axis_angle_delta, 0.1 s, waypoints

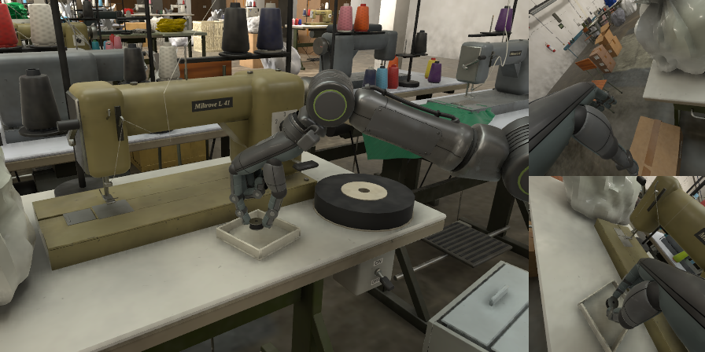R 526 -364 49, 0 0 -100, 100 -9 0, 10, tips 18 35 148, 18 74 150, 8 53 77, -12 49 69, -26 49 62. L 729 265 227, 0 0 -100, -100 0 0, 114, tips 18 13 147, 25 -124 148, 5 -124 149, -15 -125 145, -33 -123 122. Camera 372 301 403, 19 -91 -37, -98 -21 1

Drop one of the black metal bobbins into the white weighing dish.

right position: 0.1 0.4 -1.5; rotation: -0.59 0.07 0.81 0.5; gripper: 0.0; thumb: 0.0 0.9 -0.2; index: 0.1 -0.9 -0.2; middle: 0.0 0.0 0.0; ring: 0.0 0.0 0.0; little: 0.1 -0.1 0.1
left position: 0.0 0.0 0.0; rotation: -0.41 -0.81 -0.42 0.1
